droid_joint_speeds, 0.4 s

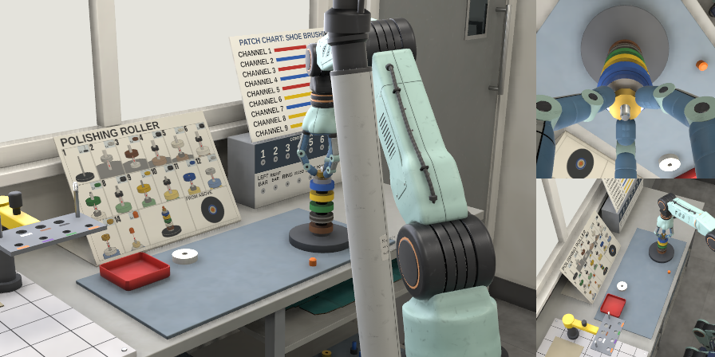R joints 27 24 73 5 74 -137, 489 -245 982, -1 0 -100, -32 95 0, 21, tips 0 -19 146, 15 9 146, -17 10 146. Torso joints 163. Base. Camera -673 877 1457, 74 -61 -29, -64 -77 0

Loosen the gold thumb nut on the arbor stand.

[0.00, 0.00, 0.00, 0.00, 0.00, -0.85, 0.96, 0.000, 0.000, 0.000, 0.000, 0.000, 0.000, 0.000, 0.000, 0.000, 0.000, 0.000, 0.000, 0.000]
